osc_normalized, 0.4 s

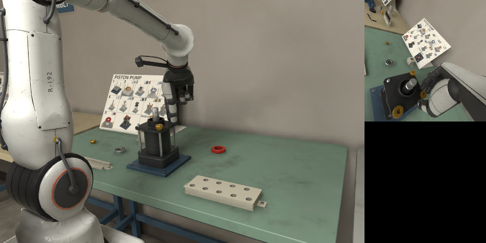R 589 62 170, -1 -1 -100, 83 56 -1, 27, tips 21 42 177, 33 90 178, 9 90 178, -14 57 94, -30 56 84. Base. Camera -225 -461 432, 82 49 -28, 50 -86 -5

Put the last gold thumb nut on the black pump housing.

[0.000, 0.000, 0.000, 0.000, 0.000, 0.000, 0.51, 0.001, -0.022, 0.000, 0.000, 0.025, -0.006, 0.000, 0.024, -0.001, 0.000, 0.000, 0.000, 0.000, 0.000, 0.000, 0.000, 0.000, 0.000]
